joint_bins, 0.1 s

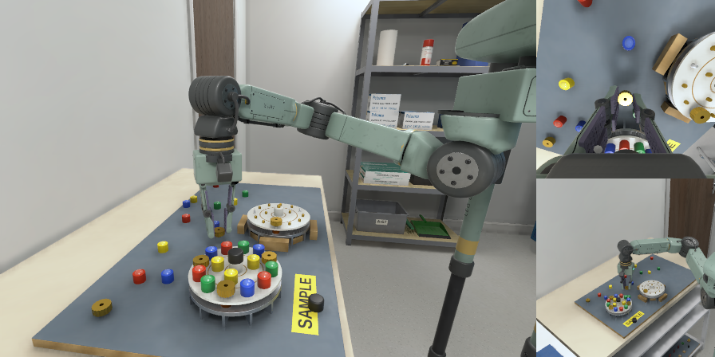R joints 41 99 -79 103 -79 98 -53, 706 100 65, 0 0 -100, -89 -45 0, 22. Torso joints 618. Base. Camera 542 596 315, 13 -95 -28, -99 -14 2

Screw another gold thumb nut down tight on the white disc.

135 134 128 133 134 125 90 0 127 128 128 128
